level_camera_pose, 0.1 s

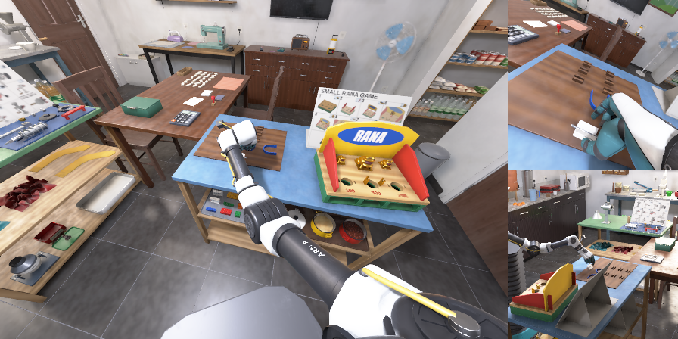R -52 521 623, -25 97 8, 32 1 95, 25, tips 15 19 124, 15 75 126, 6 43 74, -10 40 66, -21 39 59. Base. Head -17 41. Camera 1375, 2 72 70, 100 -3 0
R487630406475597508532501595025t500500500i500500500m500500500r500500500l500500500 B500500500 E500500

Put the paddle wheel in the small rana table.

R486636406475597508532501595025t500501500
